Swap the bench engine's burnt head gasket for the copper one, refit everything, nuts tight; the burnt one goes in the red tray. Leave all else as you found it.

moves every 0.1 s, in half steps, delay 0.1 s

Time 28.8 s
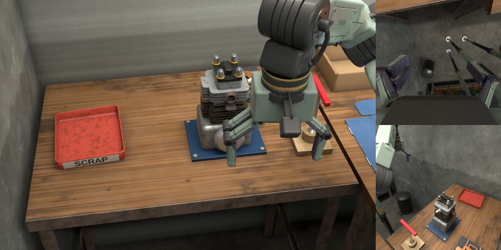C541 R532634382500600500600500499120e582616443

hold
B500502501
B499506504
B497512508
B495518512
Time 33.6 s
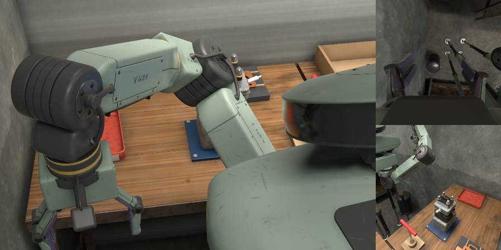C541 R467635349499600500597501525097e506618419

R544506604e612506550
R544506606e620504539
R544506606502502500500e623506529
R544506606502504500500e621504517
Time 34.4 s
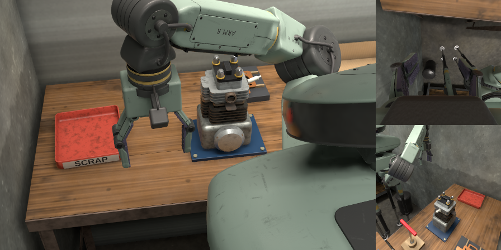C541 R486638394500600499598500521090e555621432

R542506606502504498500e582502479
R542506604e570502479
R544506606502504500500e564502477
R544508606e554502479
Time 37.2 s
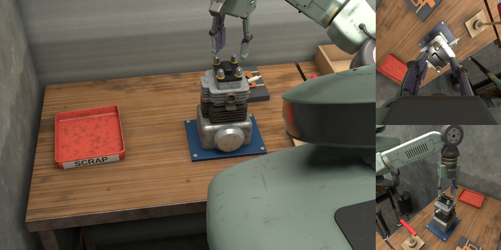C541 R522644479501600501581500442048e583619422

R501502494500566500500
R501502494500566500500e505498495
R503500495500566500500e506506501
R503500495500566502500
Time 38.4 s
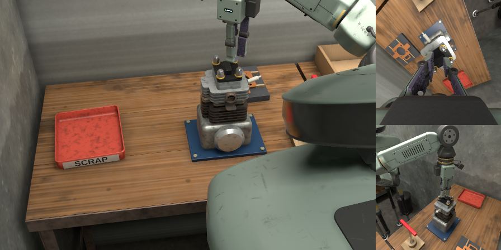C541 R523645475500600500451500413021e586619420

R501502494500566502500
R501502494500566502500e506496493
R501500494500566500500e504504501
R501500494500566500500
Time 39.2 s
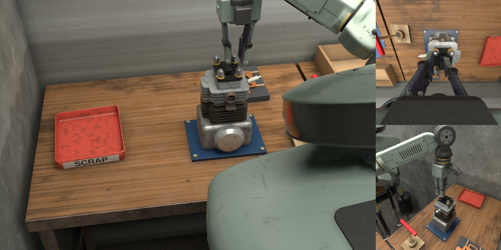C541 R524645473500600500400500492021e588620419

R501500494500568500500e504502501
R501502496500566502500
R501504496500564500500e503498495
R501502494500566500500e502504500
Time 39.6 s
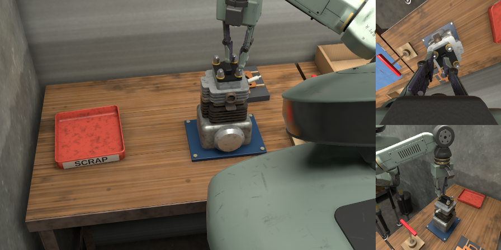C541 R525646472500600501409500541021e589619418

R501502496500566500500
R503504497500562500500e505508503
R501514496500542500500
R501524496500518502500
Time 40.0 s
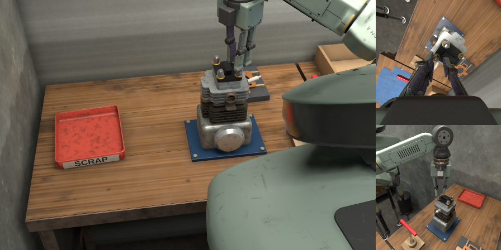C541 R525646470500600501436500577021e590619418

R502524498
R500516498
R500510500500500500500
hold
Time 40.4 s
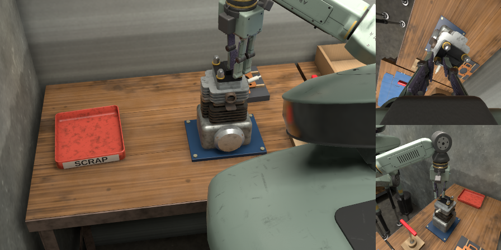C541 R525651470500600501439499579021e592622418

hold
R500500500498500500486
R500500500498498500500
R500500500500480500500
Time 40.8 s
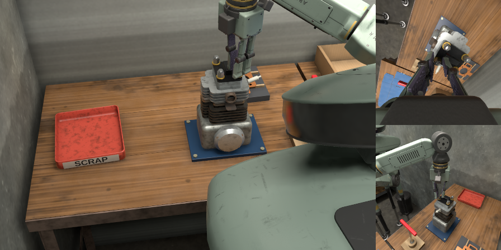C541 R525651470500600500439500579018e592622418

R500500502502462500500
R499500504502446500500e500524518
R499498504502434500500
R499498504502414500500
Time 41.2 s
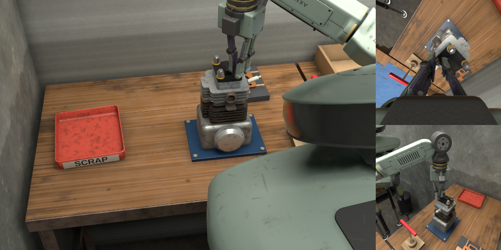C541 R526651469500600500418500558014e593625420

R499498504502396500500
R499498506502388500500e497524516
R499498506502384502500e498512508
R496498507502386502500e500502502
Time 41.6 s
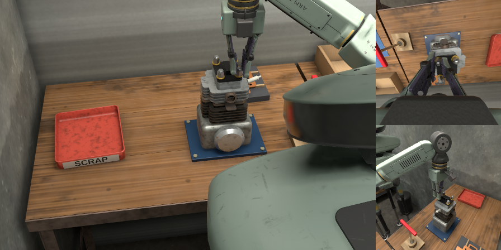C541 R527651469501600499401501487013e592631424

R496498507502384502500e500498500
R494498507502386502500e500500500
R494498507502386502500e500500500
R492498507502384502500e500500498
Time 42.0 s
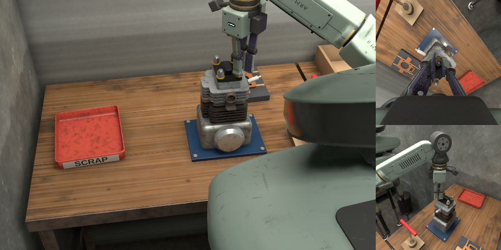C541 R528651470501600499442500418013e593631424

R492498507502382502500e500500498
R490498506501386504500e498502502
R490498506501384504500e500502502
R489498504502384502500e497500503
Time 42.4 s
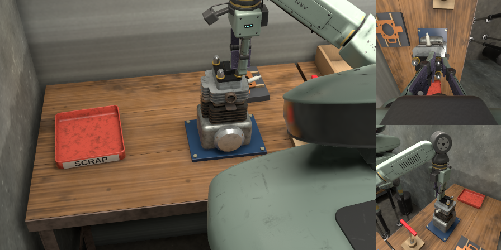C541 R528651471501600500523499403013e592631424

R489498504502384502500e497500503
R489500502500386502500e495500503
R489500502500386502500e496500501
R490498500500384502500e495500503
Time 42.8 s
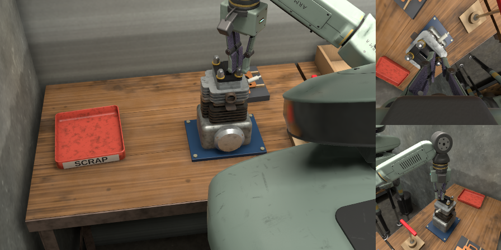C541 R527651471501600500587499451013e592631424

R490498500500382502500e498500502
R490498498500384502500e497500503
R490498498500392500500e495500503
R492498498500430500500e498500502
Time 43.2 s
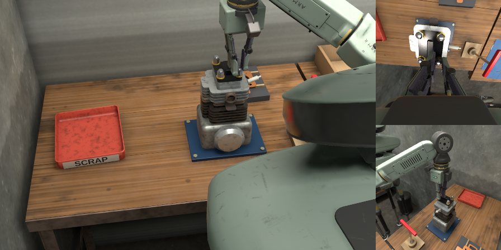C541 R526651472500600500595500531013e592631424

hold
hold
hold
R496500499500502502510
R496500499500508502508
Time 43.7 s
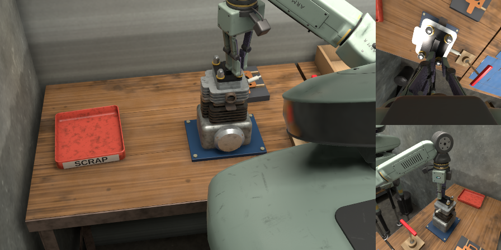C541 R526651471501600500586499550013e591631425

R498498498500530502500
R500498498500556500500
R502500498500582500500
R500500498500602500500
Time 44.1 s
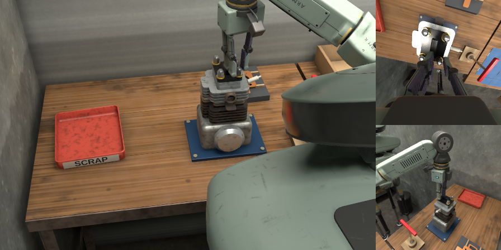C541 R526650471500600500595500530022e592629423

R501500496500610502500e503460470
R499498496500614502500
R498498498500614500500e499482485
R500500500500612500500e500502502
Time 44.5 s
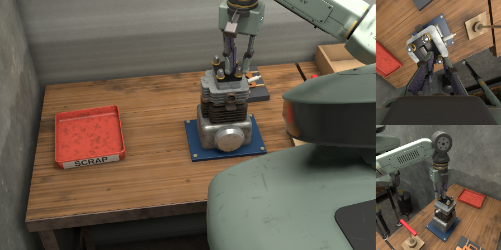C541 R526650471500600500589500454022e592621418

R500502502500612500500e500500500
R500500500500612500500e502502500
R500498500500614500500e502500498
R500500500500616500500e500500500
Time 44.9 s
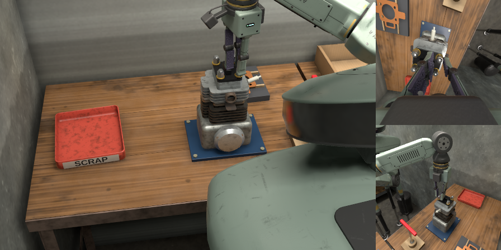C541 R526650471500600500527500404022e592621418

R502500500500612500500e502502500
R500500500500614500500e502504500
R500500500500614500500e502506502
R500500500500616500500e502506502
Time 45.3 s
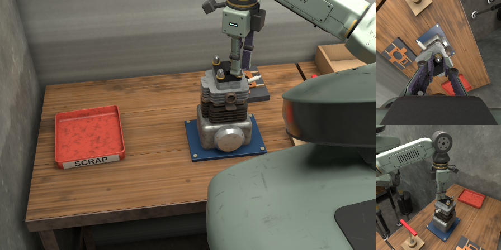C541 R526650471500600500447500415022e592621418

R500500500502614500500e500498498
R500500500502614500500e502502500
R500500500500614502500e500500500
R500500500500612502500e500500500
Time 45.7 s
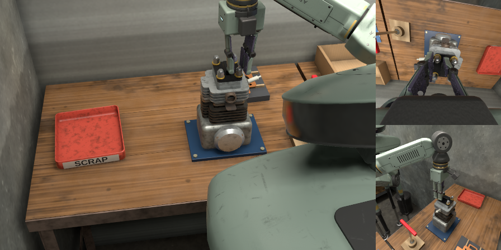C541 R526650471500600501401500484022e592622418

R500500500500612500500e500500502
R498500500500614500500e498496500
R498500500500612500500e498500502
R498500500500610500500e498500500
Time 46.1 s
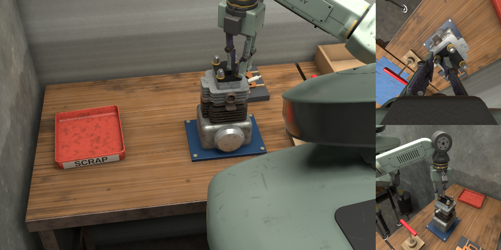C541 R526650471500600500422500563022e592621418

R498500500500606502500e500502502
R498500500500594502487
R500502502500560500500
hold
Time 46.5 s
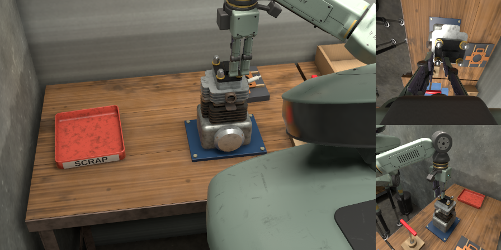C541 R525650471500600500488500599021e592621417

R500500502500482500500e502512509
R500500500500448500500
R498500500500418500500
R500500500500396500504
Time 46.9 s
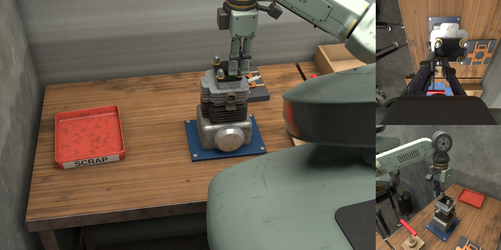C541 R526651470500600500481500598014e592622418

R500500502500386500500
R500500502502386502500
R499500504502382502500
R499500504502384500500e498516510
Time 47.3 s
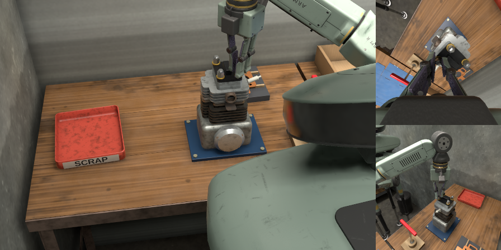C541 R526651470500600500418501557014e592629423

R497500503502386500500e500502500
R497500505502382500500e500498498
R497500505502382502500e500500500
R497500505500382502500e500500500
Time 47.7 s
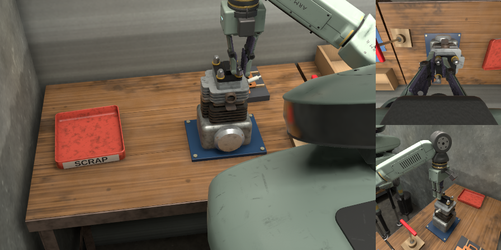C541 R527650470501600500403501477014e592631424

R495500505500382502500e500500500
R495500505502384502500e500500500
R495500503502384502500e500502502
R495500503502384500500e500502502
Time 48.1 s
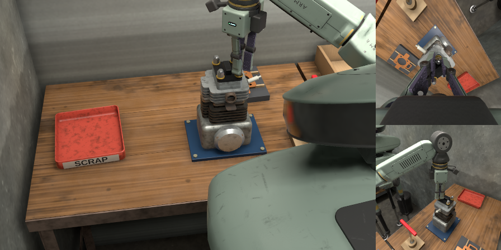C541 R527650470500600500452500412014e592631424

R495500503500382500500e498500502
R495500503500382502500e498500502
R495500503500384502500e500500500
R495500503502384502500e500500502
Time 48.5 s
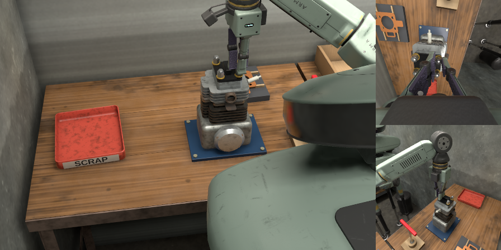C541 R527650471501600500532500405014e592631424

R495500505502382500500e498500502
R493500505500382500500e498500500
R493500505500384500500e498500502
R493500503502386502500e500502502
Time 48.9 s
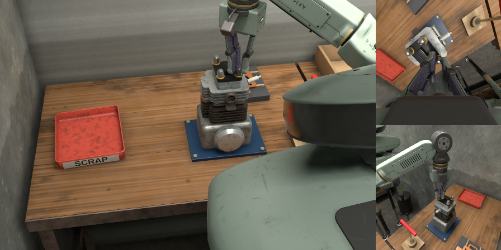C541 R527650471501600500592499461014e592631424

R493500503502386502500e500502502
R493500503502392502500e497502503
R493500503500430500500
hold
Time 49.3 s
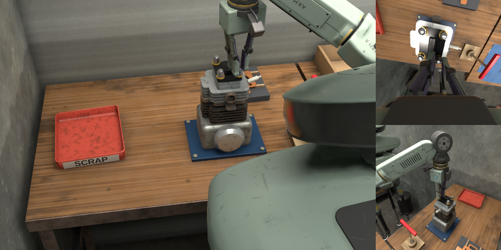C541 R526650471500600500592500540014e592631424

hold
R493500503502498502500
R493500503502498502510
R493500503502500502507
